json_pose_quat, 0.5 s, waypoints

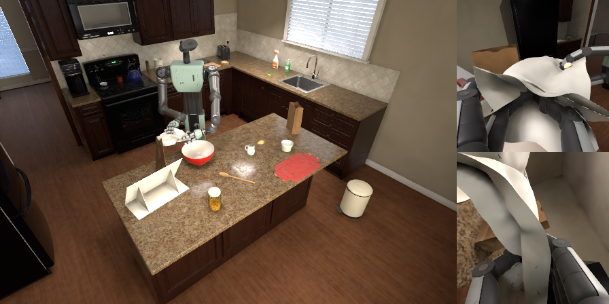R 678 -99 1151, 98 -19 -1, -4 -25 97, 1, tips 0 -19 142, 23 -5 144, 0 -1 147, -23 -4 145. L 747 25 1147, 19 -97 -16, -97 -16 -18, 0, tips 0 8 143, 23 -78 145, 0 -3 146, -23 -78 145. Base. Camera 2543 367 2303, -81 1 -59, 1 100 0
{"right": {"position": [0.678, -0.099, 1.151], "rotation": [0.481, 0.601, 0.380, 0.513], "gripper": 0.001, "thumb": [0.000, -0.019, 0.142], "index": [0.023, -0.005, 0.144], "middle": [0.000, -0.001, 0.147], "ring": [-0.023, -0.004, 0.145]}, "left": {"position": [0.747, 0.025, 1.147], "rotation": [0.363, 0.545, -0.534, 0.535], "gripper": 0.000, "thumb": [0.000, 0.008, 0.143], "index": [0.023, -0.078, 0.145], "middle": [0.000, -0.003, 0.146], "ring": [-0.023, -0.078, 0.145]}, "base": [0.000, 0.000, 0.000]}

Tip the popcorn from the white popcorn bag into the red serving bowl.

{"right": {"rotation": [0.481, 0.601, 0.379, 0.513], "gripper": 0.000, "thumb": [0.000, -0.012, 0.140], "index": [0.023, -0.008, 0.143], "middle": [0.000, -0.009, 0.143], "ring": [-0.023, -0.007, 0.143]}, "left": {"position": [0.747, 0.024, 1.147], "thumb": [0.000, -0.017, 0.128], "middle": [0.000, 0.034, 0.118]}}
